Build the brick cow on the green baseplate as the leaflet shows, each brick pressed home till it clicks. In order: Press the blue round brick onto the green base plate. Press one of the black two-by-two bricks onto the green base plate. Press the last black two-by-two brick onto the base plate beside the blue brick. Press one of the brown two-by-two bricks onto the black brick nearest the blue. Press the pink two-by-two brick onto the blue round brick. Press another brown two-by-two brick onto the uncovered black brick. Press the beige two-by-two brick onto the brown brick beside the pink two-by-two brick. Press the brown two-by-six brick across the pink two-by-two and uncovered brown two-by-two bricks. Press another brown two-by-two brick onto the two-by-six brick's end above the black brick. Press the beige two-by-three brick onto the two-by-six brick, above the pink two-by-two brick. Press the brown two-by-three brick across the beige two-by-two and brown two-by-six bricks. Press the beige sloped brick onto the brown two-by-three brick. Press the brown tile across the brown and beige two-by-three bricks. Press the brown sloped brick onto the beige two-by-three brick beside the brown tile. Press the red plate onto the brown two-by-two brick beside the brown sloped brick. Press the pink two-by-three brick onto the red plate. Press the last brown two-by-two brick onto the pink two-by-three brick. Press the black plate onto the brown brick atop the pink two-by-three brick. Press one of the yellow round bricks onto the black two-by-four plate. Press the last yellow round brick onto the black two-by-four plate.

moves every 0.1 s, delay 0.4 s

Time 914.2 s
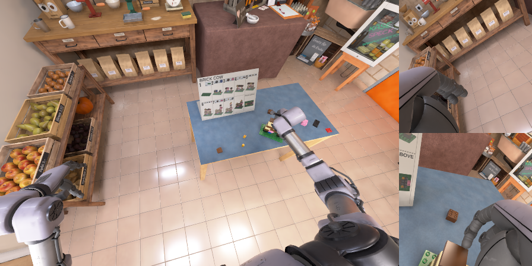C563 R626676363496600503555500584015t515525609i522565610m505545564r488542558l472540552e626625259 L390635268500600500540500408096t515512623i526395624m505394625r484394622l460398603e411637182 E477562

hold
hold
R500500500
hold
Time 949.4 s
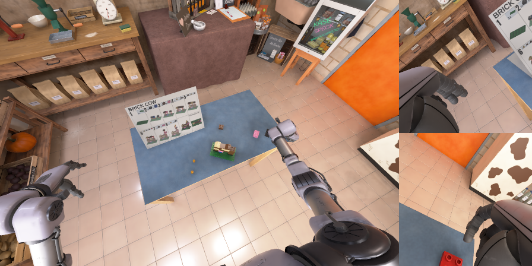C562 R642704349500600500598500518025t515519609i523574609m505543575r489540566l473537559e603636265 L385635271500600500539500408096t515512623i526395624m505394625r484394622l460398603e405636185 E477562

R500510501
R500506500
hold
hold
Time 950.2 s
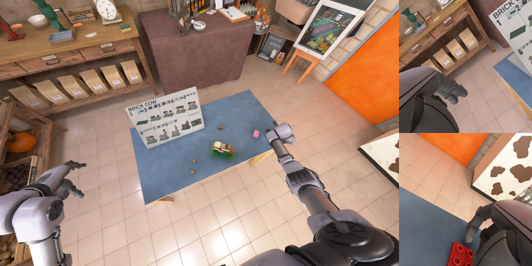C561 R642711349500600500598500519025t515519609i523574609m505543575r489540566l473537559e599637268 L385635271500600500539500408096t515512623i526395624m505394625r484394622l460398603e406636185 E477562

Ri500495500
Ri500495500
Ri500495500
Rt500501500i500498500
R500501500t500499499i500499499m500500499
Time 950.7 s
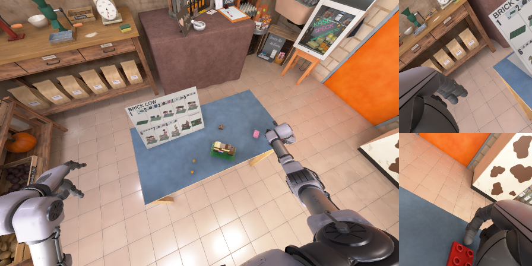C562 R642711349500600500598500519018t515524609i523569609m505543575r489540566l473537559e599637268 L385635272500600500539500408096t515512623i526395624m505394625r484394622l460398603e405636185 E477562

Rt501502498i500497498m500500497r500500497l500501498
Rl500500497
R499500500t501504499i500496499m500500497r500500497
R499497500m500500497r500500497l500500498
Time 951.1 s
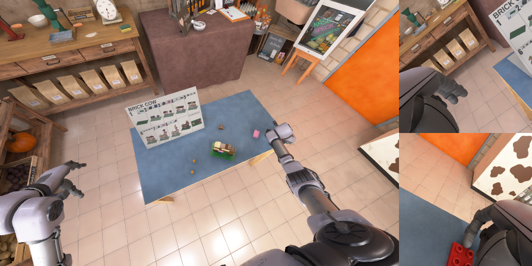C561 R642711349500600500598500519016t515524609i523566610m505543575r489540566l473537559e599637268 L385635272500600500539500408096t515512623i526395624m505394625r484394622l460398603e405636185 E477562

R499494500m500500497l500500498
R498488499t500503499m500500497r500500497l500500498
R495483498m500500497r500501497l500501498
R485479496500498500500
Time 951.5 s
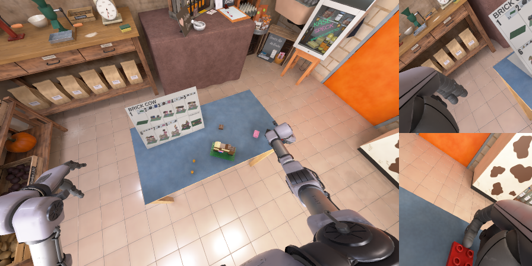C562 R641711349500600500598500519015t516525608i523565609m505544571r489540562l473537556e599637268 L385635272500600500539500408096t515512623i526395624m505394625r484394622l460398603e405636185 E477562

R473478492500495500500m500500497r500501498l500501499
R462481489500491500500
R455484487500488500500m500501498r500501499l500501499
R450485486501485501500
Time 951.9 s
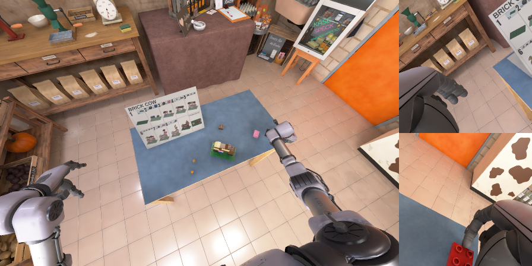C562 R638704348500600500598500520015t516525608i523566609m505544567r488541559l473538554e603637263 L385635272500600500539500408096t515512623i526395624m505394625r484394622l460398603e405636185 E477562

R449487485501484501500
R450487485500482501500
R450488486500481501500
R451488487501481501500
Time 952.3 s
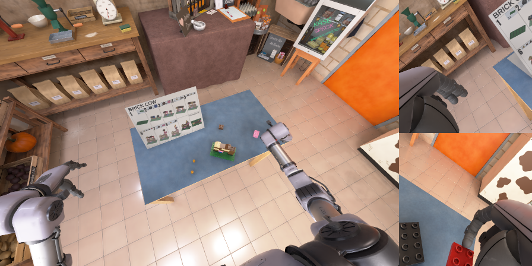C562 R621697343500600501594499535015t516525608i523566609m505544565r488542557l473539553e606640252 L385634272500600500539500408096t515512623i526395624m505394625r484394622l460398603e405636185 E477562

R451488486501481501500
R449487486500480502500
R449487486500480502500
R451488487501482501500
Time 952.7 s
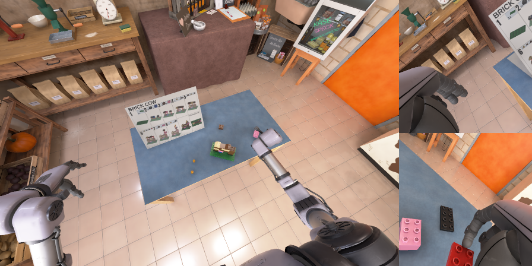C562 R600691337499600502581499558015t516525608i523566609m505545564r488542557l472539553e602645242 L385635272500600500539500408096t515512623i526395624m505394625r484394622l460398603e405636186 E477562

R451488486501483501500
R451489486500485501500
R452490487500486501500
R457498489500489501500
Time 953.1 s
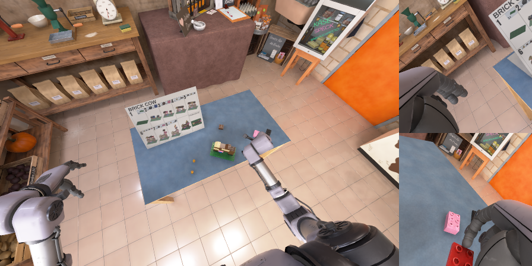C562 R581686332497600502564500576015t516525608i523566609m505545564r488542557l472539553e594649235 L385635272500600500539500408096t515512623i526395624m505394625r484394622l460398603e406636186 E477562

R464507490500492501500
R478513493
R490515496500498500500
R498510499
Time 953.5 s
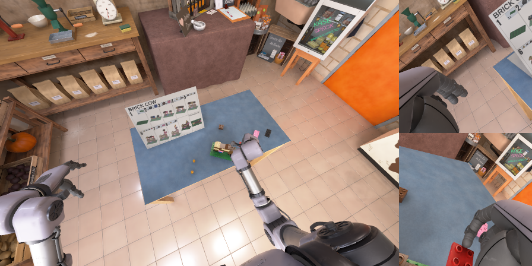C562 R559682326496600503545500589015t516525608i523566609m505545564r488542557l472539553e570655226 L385634272500600500539500408096t515512623i526395624m505394625r484394622l460398603e406636186 E477562

hold
hold
hold
R499501500
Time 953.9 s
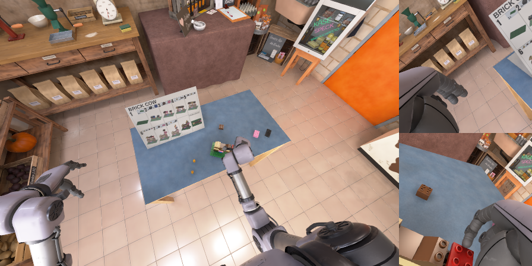C562 R553687324496600502541500591015t516525608i523566609m505545564r488542557l472539553e563655222 L385635272500600500539500408096t515512623i526395624m505394625r484394622l460398603e406636186 E477562

R497501501
R496503501
R497504500
R499504499
R500503499
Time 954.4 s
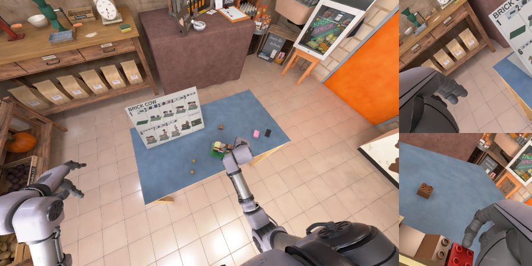C562 R552688324496600502542500591015t516525608i523566609m505545564r488542557l472539553e562655222 L385635271500600500539500408096t515512623i526395624m505394625r484394622l460398603e405636185 E477562

R500501499
R499500499
R500500501
R501500503
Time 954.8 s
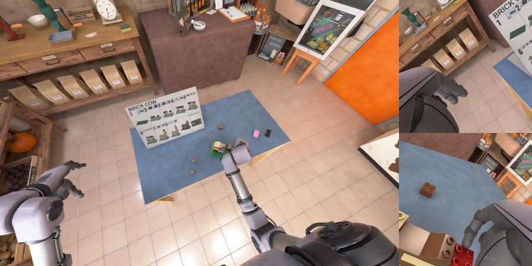C562 R551689324496600502542500591015t516525608i523566609m505545564r488542557l472539553e561655222 L385635272500600500539500408096t515512623i526395624m505394625r484394622l460398603e405636185 E477562

hold
R500501500
hold
R500502498
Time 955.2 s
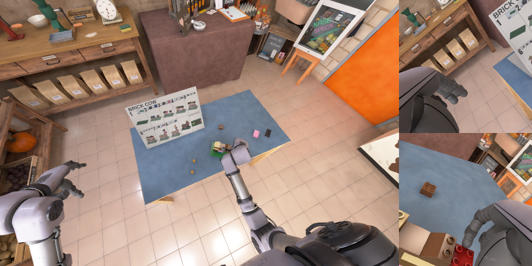C562 R551689324496600502542500591015t515525608i523566610m505545564r488542557l472539553e562655222 L385635272500600500539500408096t515512623i526395624m505394625r484394622l460398603e405636185 E477562

hold
hold
R500502499t500504499i499493497
R500503499t501510497i499488494m500500501r500500501
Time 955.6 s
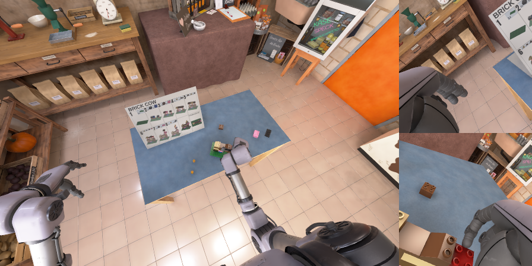C561 R551689324496600502542500591015t515525608i523566610m505545564r488542557l472539553e562655222 L385635272500600500539500408096t515512623i526395624m505394625r484394622l460398603e405636185 E477562

R500504499t502517494i499482490
R500505499t502519493i499481490m500500499r500500499l500501499
R500508498t502520492i498480489
R499511497499499499500i498481490r500501498
Rt503517494i499484492
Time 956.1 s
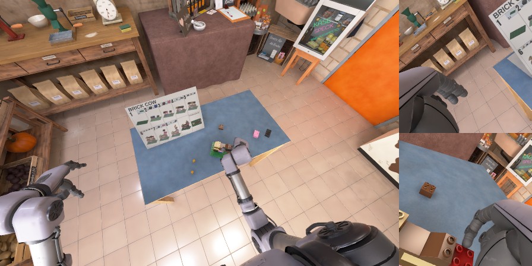C561 R551690324496600503542499591015t515525608i523565609m505545565r488542558l472539553e562655222 L385635272500600500539500408096t515512623i526395624m505394625r484394622l460398603e405636185 E477562

Ri499484492
R499505497499500500500
R500503498t503516495i499482490
R500502498
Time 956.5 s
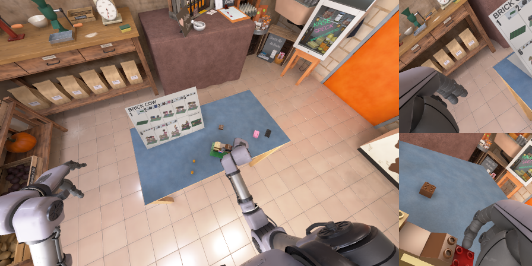C561 R551690325496600503541499591012t515527606i522564609m505545564r488543556l472540552e562655222 L385635272500600500539500408096t515512623i526395624m505394625r484394622l460398603e406636185 E477562

hold
hold
hold
R500502499t500508497i499490495
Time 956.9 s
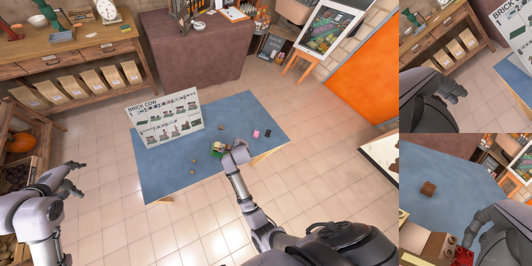C561 R551690324496600502541500591011t516528607i522564609m505545564r488543556l472540552e562655222 L385635272500600500539500408096t515512623i526395624m505394625r484394622l460398603e405636185 E477562

R500501499t499500500i500499500
Rt500499500i500501500
R500500500t500499500
R500499500t500498500i500502500
R500496500t500498500i500502500
R500492500t500494501i501505500m500500501
R500488500t500489501i501509500m500499505r500498504l500498504
R500483500t500489501m500500506r500497506l500499504
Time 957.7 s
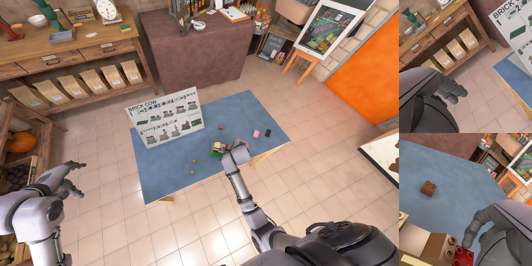C561 R551690324496600502541500591012t516528607i522565610m505545564r488543556l472540552e562655222 L385635272500600500539500408096t515512623i526395624m505394625r484394622l460398603e405636185 E477562

R500480500t499491500m500500506r500498507l500499505
R499479501499500498500m500500506r500499506l500499504
R499480501498500496500r500500504l500499504
R499488501t500503500
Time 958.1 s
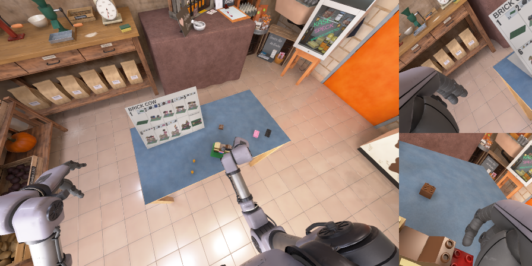C562 R551687324496600502541500591024t516519608i523572610m505544566r488542558l473539553e561655223 L385634272500600500539500408096t515512623i526395624m505394625r484394622l460398603e405636185 E477562

Rt500504500m500500501r500500501
Rt500504500r500500501
hold
R500500500
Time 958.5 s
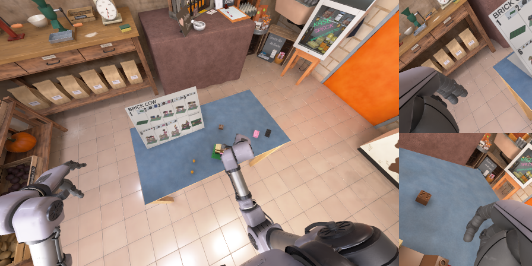C562 R551678324500600500541500591031t515514609i523575610m505544573r489540565l473538559e558655226 L385634272500600500539500408096t515512623i526395624m505394625r484394622l460398603e405636185 E477562

Rt500499503i500503505m500500504
Rt500491511i501513513m500502521
Rt500480515i502524515m500522543
Rt500475511i502523509m500555545
Rt500479504i502517502m500554530
